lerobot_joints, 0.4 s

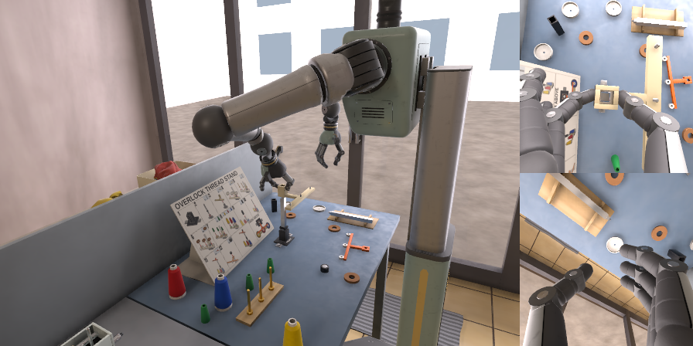R joints 72 71 -93 135 -79 -19 110, 324 -302 248, 0 1 -100, 74 68 0, 34, tips 0 -27 145, 23 25 146, 0 25 146, -23 25 146. L joints 68 41 -96 117 -46 -12 154, 398 0 233, -1 -55 -84, -100 0 1, 21, tips 0 20 144, 23 -79 145, 0 -19 146, -23 -79 145. Torso joints 926. Base. Camera -169 1039 701, 51 -80 -33, -85 -52 -5
{"right_j1.pos": 71.8, "right_j2.pos": 70.8, "right_j3.pos": -93.3, "right_j4.pos": 135.4, "right_j5.pos": -79.2, "right_j6.pos": -18.7, "right_j7.pos": 110.3, "right_grip.pos": 27, "right_thumb_x.pos": 0.0, "right_thumb_y.pos": -26.5, "right_thumb_z.pos": 144.9, "right_index_x.pos": 23.0, "right_index_y.pos": 25.0, "right_index_z.pos": 146.4, "right_middle_x.pos": 0.0, "right_middle_y.pos": 25.1, "right_middle_z.pos": 146.4, "right_ring_x.pos": -23.0, "right_ring_y.pos": 25.1, "right_ring_z.pos": 146.4, "left_j1.pos": 67.7, "left_j2.pos": 41.0, "left_j3.pos": -95.7, "left_j4.pos": 116.8, "left_j5.pos": -46.5, "left_j6.pos": -11.6, "left_j7.pos": 154.3, "left_grip.pos": 17, "left_thumb_x.pos": 0.0, "left_thumb_y.pos": 20.5, "left_thumb_z.pos": 144.2, "left_index_x.pos": 23.0, "left_index_y.pos": -79.2, "left_index_z.pos": 144.9, "left_middle_x.pos": 0.0, "left_middle_y.pos": -18.6, "left_middle_z.pos": 145.9, "left_ring_x.pos": -23.0, "left_ring_y.pos": -79.2, "left_ring_z.pos": 144.9, "t1.pos": 925.9, "forward.pos": 0.0, "left.pos": 0.0, "turn_left.pos": 0.0}

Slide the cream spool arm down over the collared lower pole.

{"right_j1.pos": 71.8, "right_j2.pos": 70.8, "right_j3.pos": -93.3, "right_j4.pos": 135.4, "right_j5.pos": -79.2, "right_j6.pos": -18.7, "right_j7.pos": 110.3, "right_grip.pos": 27, "right_thumb_x.pos": 0.0, "right_thumb_y.pos": -26.6, "right_thumb_z.pos": 144.9, "right_index_x.pos": 23.0, "right_index_y.pos": 25.1, "right_index_z.pos": 146.3, "right_middle_x.pos": 0.0, "right_middle_y.pos": 25.2, "right_middle_z.pos": 146.3, "right_ring_x.pos": -23.0, "right_ring_y.pos": 24.3, "right_ring_z.pos": 146.2, "left_j1.pos": 66.9, "left_j2.pos": 40.5, "left_j3.pos": -96.0, "left_j4.pos": 115.4, "left_j5.pos": -46.0, "left_j6.pos": -11.3, "left_j7.pos": 153.5, "left_grip.pos": 5, "left_thumb_x.pos": 0.0, "left_thumb_y.pos": -2.1, "left_thumb_z.pos": 133.9, "left_index_x.pos": 23.0, "left_index_y.pos": -78.9, "left_index_z.pos": 145.1, "left_middle_x.pos": 0.0, "left_middle_y.pos": 16.5, "left_middle_z.pos": 127.2, "left_ring_x.pos": -23.0, "left_ring_y.pos": -78.8, "left_ring_z.pos": 145.1, "t1.pos": 925.9, "forward.pos": 0.0, "left.pos": 0.0, "turn_left.pos": 0.0}
